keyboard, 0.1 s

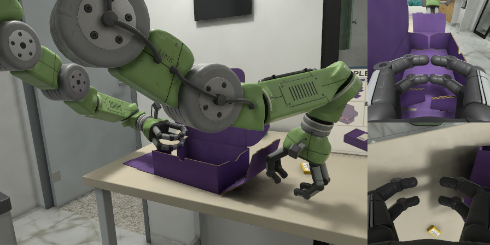R 226 313 638, -26 94 22, -71 -34 61, 33, tips 19 -25 131, 18 25 131, -18 24 130, -18 -24 131. L -22 261 873, 74 26 -63, -65 2 -76, 1, tips 18 10 129, 18 -7 129, -18 -7 128, -18 9 129. Base. Camera 352, -1 22 97, 100 6 0

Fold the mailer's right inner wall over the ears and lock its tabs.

R> a11 r5 w9 z3 L> x1 thumb 0 -5 -3 index 0 7 -5 middle 0 7 -5 ring 0 -6 -5
